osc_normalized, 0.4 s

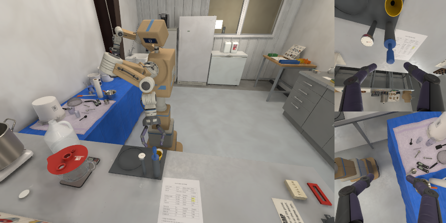R 492 -186 427, 12 37 -92, 95 -32 0, 75, tips 0 -46 146, 0 45 147. L -92 680 266, -15 48 -86, -96 -29 0, 62, tips 0 39 146, 0 -39 146. Base. Camera -238 1173 807, 12 -82 -56, -99 -14 -1

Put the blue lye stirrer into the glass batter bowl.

[-0.001, 0.002, 0.001, 0.000, 0.000, 0.000, -0.17, 0.000, 0.000, 0.000, 0.000, 0.000, 0.000, -0.004, 0.039, -0.193, -0.003, -0.005, 0.000, 0.24, 0.000, -0.045, 0.000, 0.000, 0.040, 0.000, 0.000, 0.000, 0.000]
